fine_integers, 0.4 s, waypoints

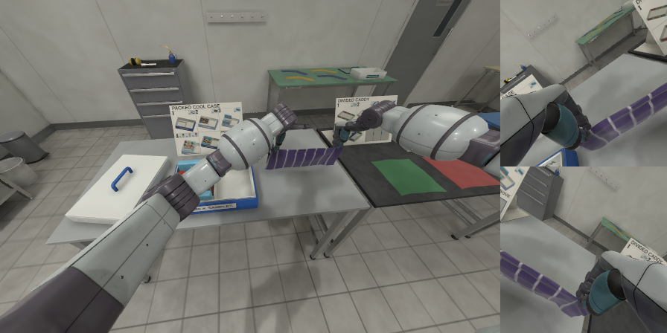R 795 -535 171, 0 1 -100, 100 -3 0, 0, tips 20 47 153, 30 60 154, 6 61 153. L 808 -218 171, 0 0 -100, -100 4 0, 0, tips 21 -46 153, 31 -61 155, 5 -59 153. Base. Head -7 44. Camera 164 -10 683, 71 -9 -70, -12 -99 0
79496,-53512,17101,-22568,-21808,-100,0,1999,4743,15310,3045,6036,15421,591,6123,15315,80843,-21798,17066,-21727,22684,67,0,2112,-4647,15327,3071,-6143,15460,532,-5947,15310,0,0,0,-1242,7682

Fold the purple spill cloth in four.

79487,-53615,17101,-22603,-21808,-103,0,2514,7897,13890,2823,3937,14373,705,5327,14881,80851,-21799,17066,-21727,22655,12,0,2504,-7884,13911,2798,-3916,14410,661,-5124,14854,0,2,-3,-1230,7679
